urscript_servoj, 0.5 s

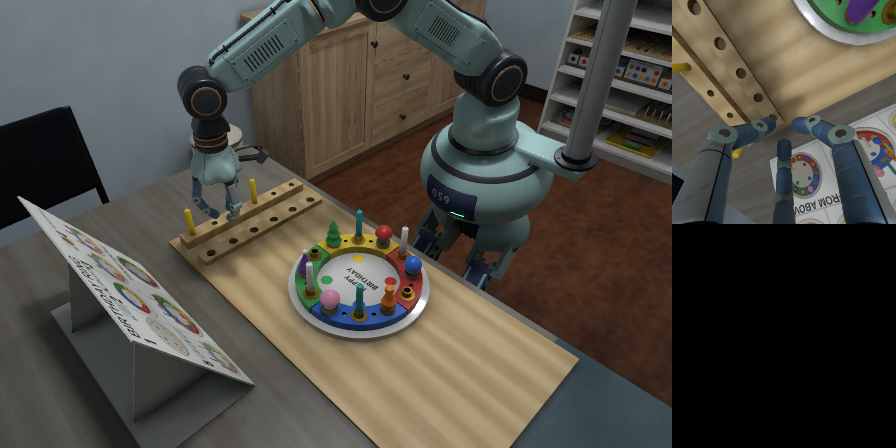R joints 19 41 71 4 60 -50, 559 -198 151, -1 0 -100, 87 49 0, 22, tips 0 -19 146, 17 10 146, -16 10 146. Torso joints 236. Base. Camera 934 518 744, -54 -56 -63, -72 69 0
servoj([0.3341, 0.7069, 1.2331, 0.0650, 1.0522, -0.8730])
rq_move(215)
set_thumb([0.000, -0.019, 0.146])
set_index([0.017, 0.010, 0.146])
set_middle([-0.016, 0.010, 0.146])
set_torso([0.236])
set_base([0.000, 0.000, 0.0000])

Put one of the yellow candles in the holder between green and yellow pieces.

servoj([0.4775, 0.9697, 0.7870, 0.0775, 1.2372, -1.0070])
set_thumb([0.000, -0.018, 0.146])
set_middle([-0.016, 0.009, 0.146])
